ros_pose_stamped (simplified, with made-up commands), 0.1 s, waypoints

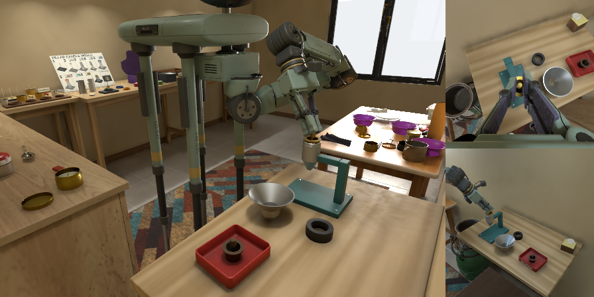R 551 -146 196, 52 -24 -82, -41 -91 1, 11. Camera 814 -797 417, -60 70 -38, 76 65 -2
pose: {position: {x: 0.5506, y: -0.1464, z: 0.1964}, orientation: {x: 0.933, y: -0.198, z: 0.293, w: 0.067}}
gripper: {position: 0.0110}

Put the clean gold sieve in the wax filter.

pose: {position: {x: 0.5507, y: -0.1465, z: 0.1914}, orientation: {x: 0.933, y: -0.200, z: 0.293, w: 0.065}}
gripper: {position: 0.0009}
